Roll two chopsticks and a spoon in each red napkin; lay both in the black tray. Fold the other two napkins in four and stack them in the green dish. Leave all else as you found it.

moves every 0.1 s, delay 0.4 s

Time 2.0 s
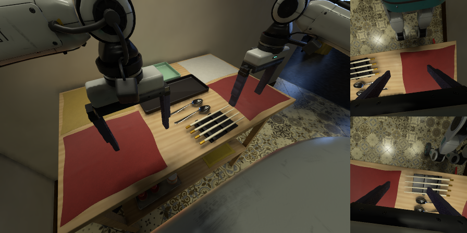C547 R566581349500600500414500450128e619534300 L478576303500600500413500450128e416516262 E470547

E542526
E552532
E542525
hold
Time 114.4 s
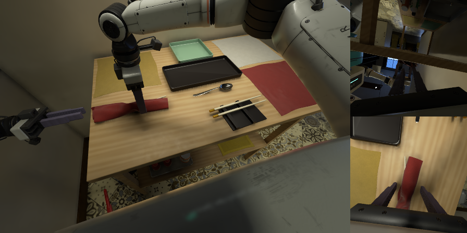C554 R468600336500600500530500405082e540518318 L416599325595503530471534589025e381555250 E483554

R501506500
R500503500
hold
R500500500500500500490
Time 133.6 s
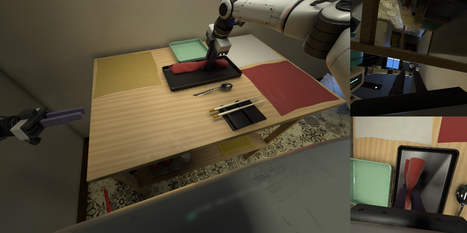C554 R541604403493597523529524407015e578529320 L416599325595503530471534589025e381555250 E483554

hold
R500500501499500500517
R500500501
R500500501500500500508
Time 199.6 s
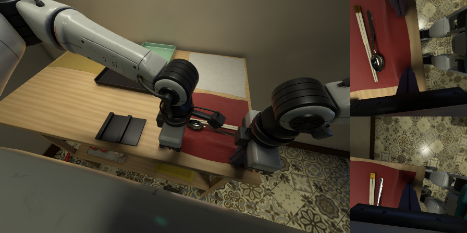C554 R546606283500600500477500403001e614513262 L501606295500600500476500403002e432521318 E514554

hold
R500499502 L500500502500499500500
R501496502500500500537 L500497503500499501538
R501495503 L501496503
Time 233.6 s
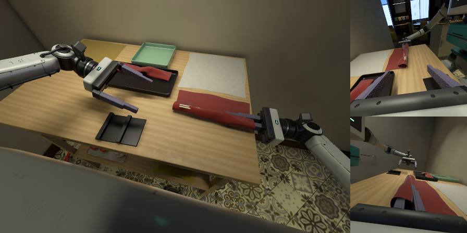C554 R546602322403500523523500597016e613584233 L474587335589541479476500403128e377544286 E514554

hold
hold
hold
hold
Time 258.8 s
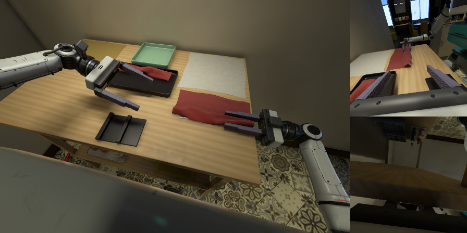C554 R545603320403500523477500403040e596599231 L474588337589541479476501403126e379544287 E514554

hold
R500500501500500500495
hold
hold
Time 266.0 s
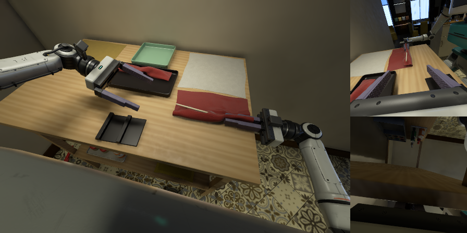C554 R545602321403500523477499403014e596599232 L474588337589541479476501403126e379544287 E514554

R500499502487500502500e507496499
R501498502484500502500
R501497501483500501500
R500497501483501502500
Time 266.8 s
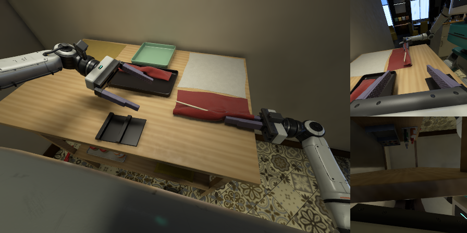C554 R546601322403504524476471407013e599597232 L474587337589541479476501403126e378544287 E514554

R501499501484501502500
R500499501484501503504
R500498501483501503500
R500498502483501503500
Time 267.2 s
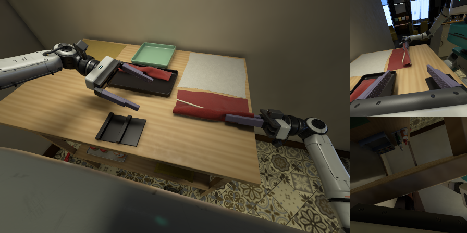C554 R546600322403506523477451416013e601596232 L474587337589541479476501403126e378544287 E514554

R501499502484501503500
R501500502484501503500
R501500501484501503500
R500500501484501503500
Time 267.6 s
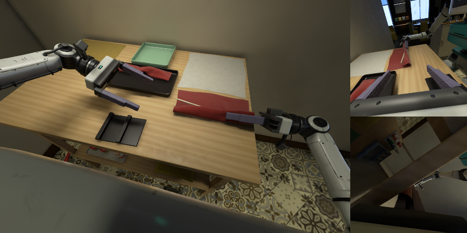C554 R546599323403508523478431431013e602595232 L474587337589541479476501403126e378544287 E514554

R500500501484502503500
R500500501484502503500
R500500501484501504500e505495502
R501500502484501504500
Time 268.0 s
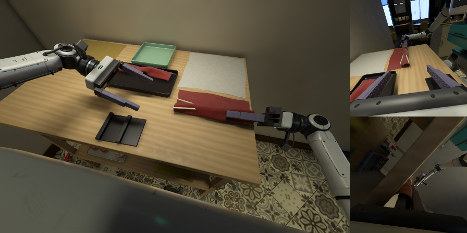C554 R546599324403508523481414453013e604593234 L474587337589541479476501403126e378544287 E514554

R501501502485501504500
R500501501485501505500
R500501502484501505500
R500500502484501504500
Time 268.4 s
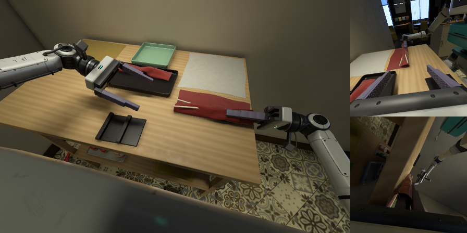C554 R546599324403509523486404476012e606591234 L474587337589541479476501403126e378544287 E514554

R500500501485501504500
R501500500491501502500
hold
R500499500
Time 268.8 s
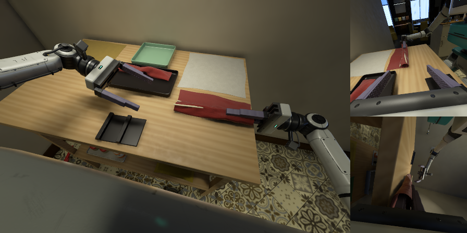C554 R546600325403508522492400500013e606591235 L474587337589541479476501403126e378544287 E514554

hold
R500500500500500501500
R500500500
hold
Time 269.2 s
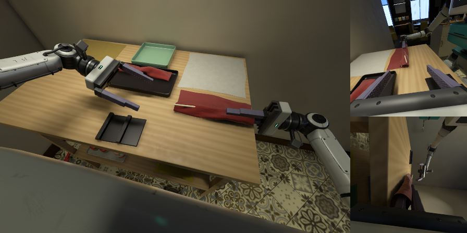C554 R547600325403508523494401508012e607590235 L474587337589541479476501403126e378544287 E514554

hold
hold
R500500500500500500504
hold
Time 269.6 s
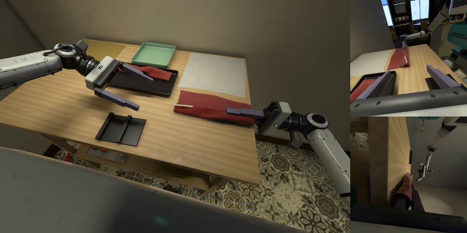C554 R546600325403508523494400508012e606590235 L474587337589541479476501403126e378544287 E514554

hold
hold
hold
hold
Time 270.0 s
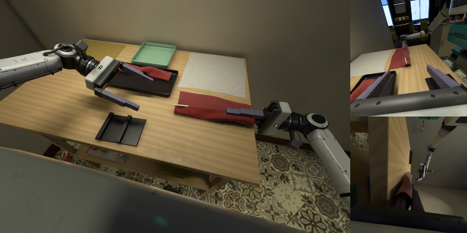C554 R546600325403508523494401508011e606590235 L474587337589541479476501403126e378544287 E514554

hold
hold
hold
hold
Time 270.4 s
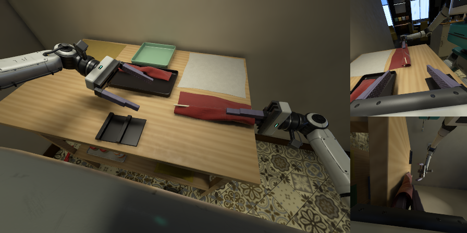C554 R546600325403508523494401508011e606590235 L474587337589541479476501403126e378544287 E514554

hold
hold
hold
hold
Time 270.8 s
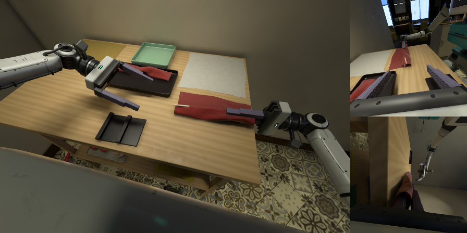C554 R546600325403508523494401508011e607590235 L474587337589541479476501403126e378544287 E514554

hold
R500499500500500500504
hold
R500500500
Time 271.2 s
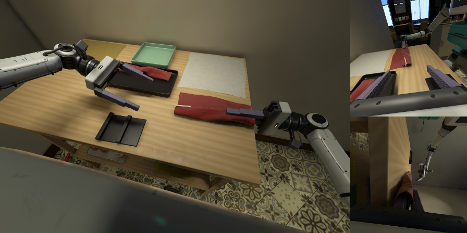C554 R546600325403508523494401508010e607590235 L474587337589541479476501403126e378544287 E514554

hold
hold
hold
hold
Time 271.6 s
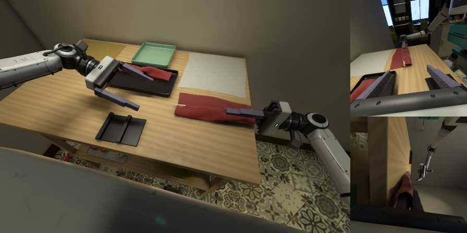C554 R547600325403508523494401508010e607590235 L474587337589541479476501403126e378544287 E514554

R500499501494501502500
R500498502487502504500
R500497502484502504500
R500498502484501504500
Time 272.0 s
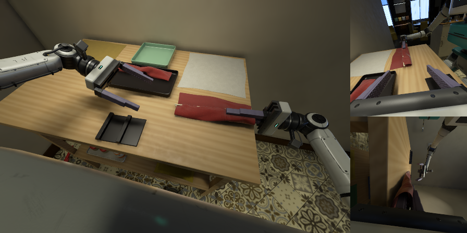C554 R546600325403508523494401508010e607590235 L474587337589541479476501403126e378544287 E514554

R501499502484501504500
R501500502484501504500
R501500501484502504500
R500500501484502504500
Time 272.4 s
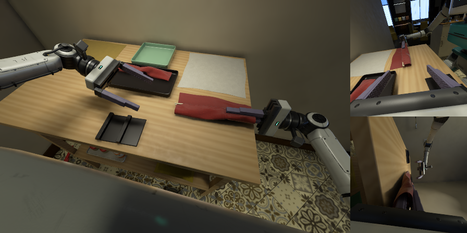C554 R546599326403508524499404527010e607590235 L474587337589541479476501403126e378544287 E514554

R500500501484501505500e504495502
R500500502485501505500
R501501502485501504500
R501501502484501504500
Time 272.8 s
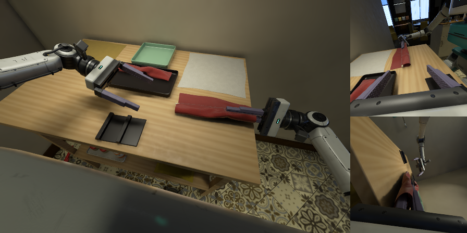C554 R547599327403508524505413549010e608589236 L474587337589541479476501403126e378544287 E514554

R500501501484502505500
R500501501484502505500
R500502501484501505500
R501502502485501505500
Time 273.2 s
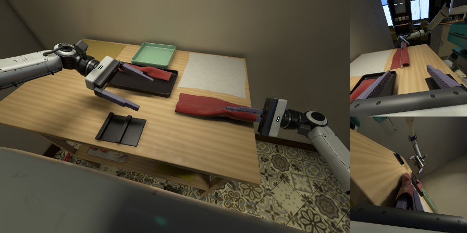C554 R547599328403507523512430570010e610587237 L474588337589541479476501403126e378544287 E514554

R500502502485501505500
R500502501484501505500
R500502501484500506500
R501503501485500506500
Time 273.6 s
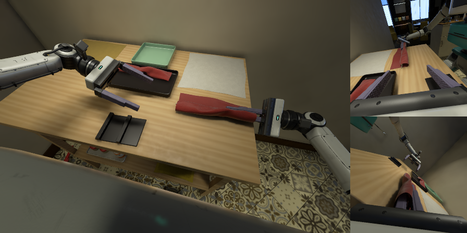C554 R547600328403505524518450584010e610586237 L474588337589541479476501403126e379544287 E514554

R500502502485500506500
R500501502484500505500
R500500501484500505500
R500500501486501505510
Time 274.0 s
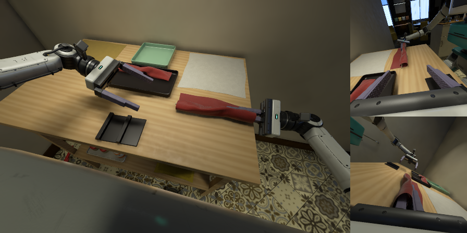C554 R547601329403503524522470593010e609586238 L474588337589541479476501403126e378544287 E514554

R500500501491500503508
R500500501
R500500501
R500500501
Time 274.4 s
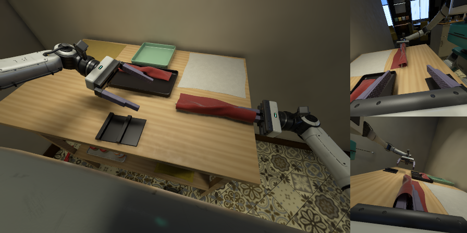C554 R547601329403501524524494597010e609586240 L474588337589541479476501403126e379544287 E514554

hold
hold
hold
hold
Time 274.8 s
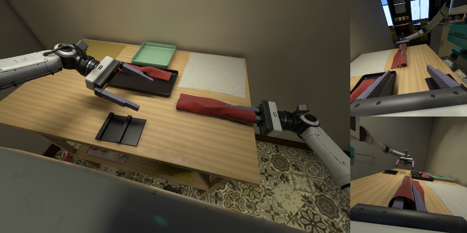C554 R547601330403501523523500597018e609586240 L474588337589541479476501403126e378544287 E514554

hold
hold
hold
hold
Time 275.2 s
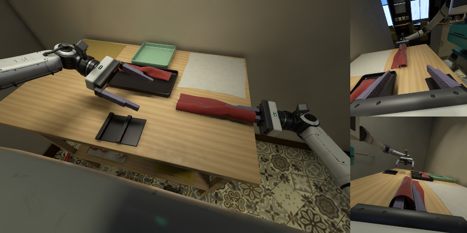C554 R547601330403501523523500597018e609586241 L474588337589541479476501403126e379544287 E514554

R501501500493500501497
R501502501486500502500
R501501502484501503500e506494502
R501499502484501503500
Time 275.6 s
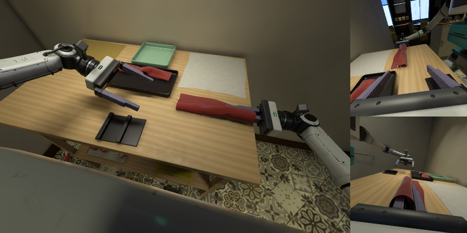C554 R547601330403501523523500597018e609586240 L474588337589541479476501403126e379544287 E514554

R501498502484501502500
R500498501484500502500
R500497501484500502500
R500497502484501502500
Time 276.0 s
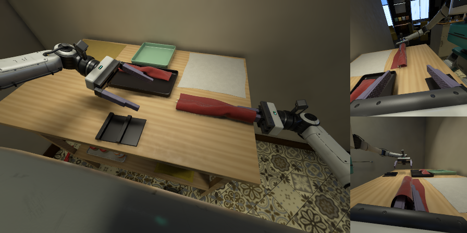C554 R548601330403502524524519595015e610584241 L474587337589541479476501403126e379544287 E514554

R501498502484501502500
R501498501484501503500
R500498501484501503500
R500498501484501503500
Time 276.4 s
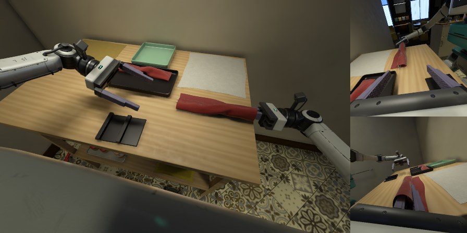C554 R548600331403505524523545586015e612581242 L474587337589541479476501403126e378544287 E514554

R501498502484501503500
R501499502484502503500e499501500
R500499502485502503500
R500500501485501503500
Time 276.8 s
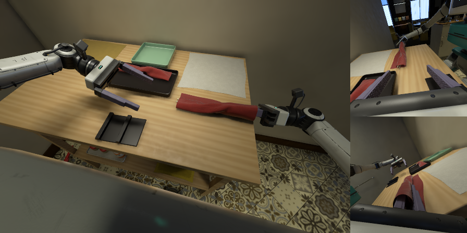C554 R548599332403507523522566572015e614579242 L474587337589541479476501403126e378544287 E514554

R500499502484501503500
R500500502484501503500
R500500501485502504500
R501500501485502504500
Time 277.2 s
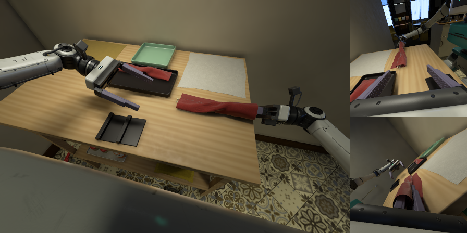C554 R548599332403508524520582554015e613579243 L474587337589541479476501403126e378544287 E514554

R501500501484501504500
R501500501486501504500
R500500501491501502500
hold
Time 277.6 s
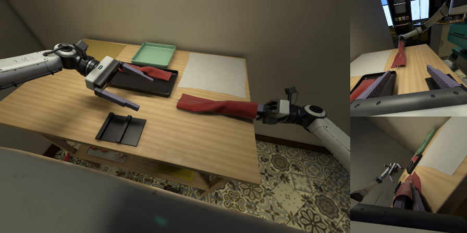C554 R548599333403509524517592535015e614578243 L474588337589541479476501403126e378544287 E514554

R500500500500500500500
hold
hold
L503500500500500502500
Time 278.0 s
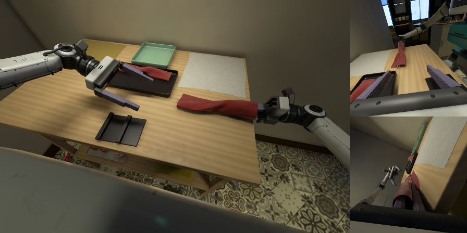C554 R548599334403509524514597519015e614577244 L474588337589541479476501403126e378544287 E514554

L507501499501500505495
L514501499502500509500e504492507
L518502498502500512491e507490511
L521502499503500513500
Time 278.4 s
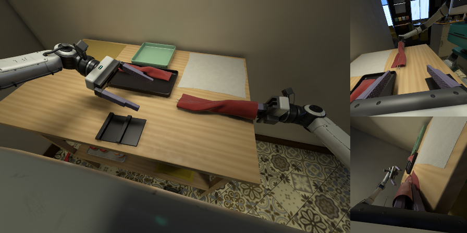C554 R549599333403509524514597519015e614577244 L475588337588542479476500403126e379544288 E514554

L521503499504500514496
L521502498504500514500
L521501498503500514496
L521501499503500514500
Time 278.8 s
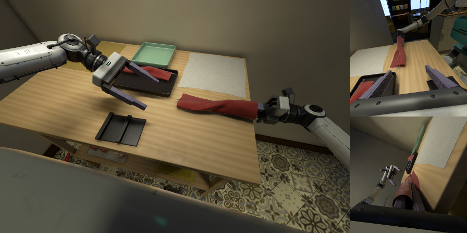C554 R548599333403509524514597519015e614577244 L482588337581556480476500403117e381541292 E514554

L520502499503500514496
L520501499504500514500
L520501499504499514496
L520500499504499514500
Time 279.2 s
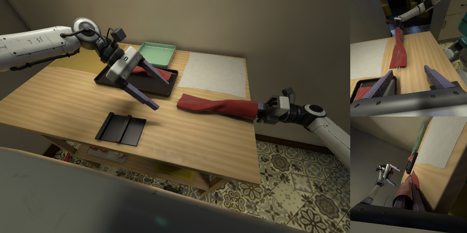C554 R548599333403509524514597519015e614577244 L490589336569571483476500403109e386537297 E514554

L520500499503500514496
L520500499503500514500e538480518
L520501499504500514496e541480516
L520503500504500514500e542481513
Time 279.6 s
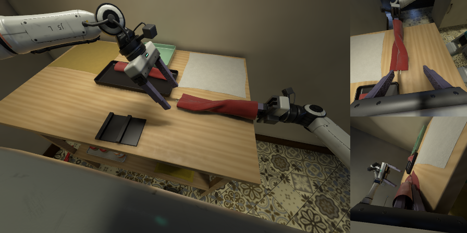C554 R548599333403509524514597519015e614577244 L500589336550586488477500403101e400530308 E514554

L520505500503500514495e545486511
L520508502504500514500
L520510502504500514496
L519510502503500513500
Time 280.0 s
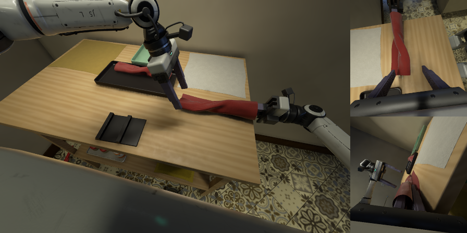C554 R548599333403509524514597519015e614577244 L509590335530595492477500403093e418522315 E514554

L518510503503500512500
L513508502503500509500
L508504501502500506500
L503501501
